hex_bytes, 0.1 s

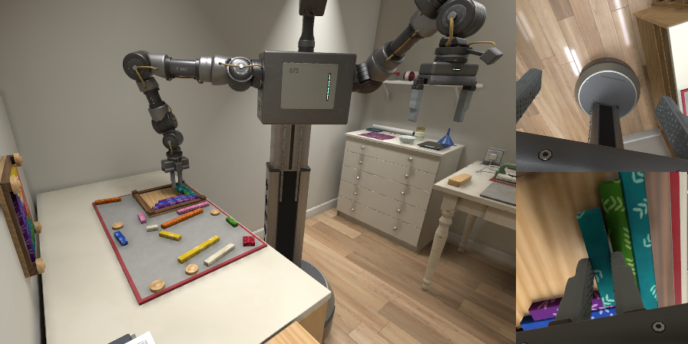R -357 497 1152, 0 100 0, 79 0 62, 19. L 433 93 665, 0 100 0, -99 0 -12, 110. Base. Camera 562, 1 35 94, 100 -3 0

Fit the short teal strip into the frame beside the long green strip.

80380784D800800800FFF800800800800800800000800800800
